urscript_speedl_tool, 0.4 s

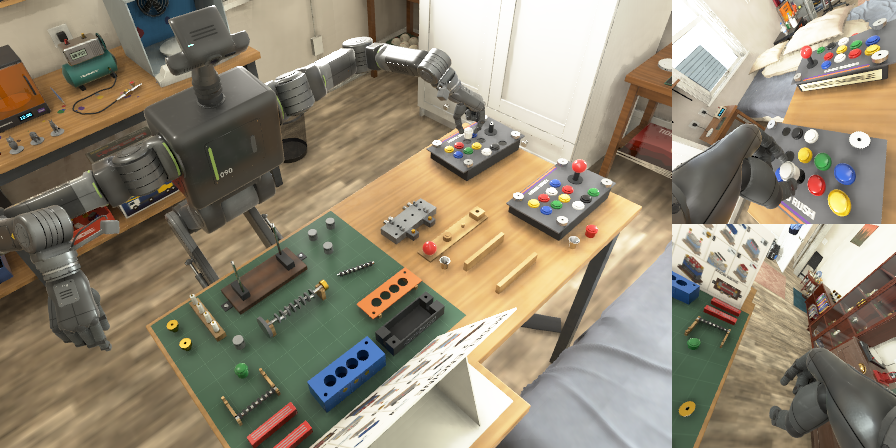R -505 741 499, 0 100 0, 38 0 -92, 19, tips 14 23 124, 15 71 126, 6 43 74, -10 41 66, -22 39 60. L 301 844 1201, 0 100 0, -100 0 9, 12, tips 15 -29 124, 15 -67 126, 6 -44 65, -10 -43 57, -22 -42 52. Base. Camera 1735, -7 70 71, 99 10 0

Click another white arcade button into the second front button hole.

speedl(in_tool([0.000, 0.000, 0.000, 0.00, 0.00, 0.00]), a=5) # right
rq_move(205) # right
set_thumb([0.000, 0.000, 0.000]) # right
set_index([0.000, 0.000, 0.000]) # right
set_middle([0.000, 0.000, 0.000]) # right
set_ring([0.000, 0.000, 0.000]) # right
set_little([0.000, 0.000, 0.000]) # right
speedl(in_tool([-0.002, 0.001, 0.022, 0.00, 0.00, 0.00]), a=5) # left
rq_move(255) # left
set_thumb([0.000, 0.000, 0.000]) # left
set_index([0.000, 0.000, 0.000]) # left
set_middle([0.000, 0.000, 0.000]) # left
set_ring([0.000, 0.000, 0.000]) # left
set_little([0.000, 0.000, 0.000]) # left
set_base([0.000, 0.000, 0.000])
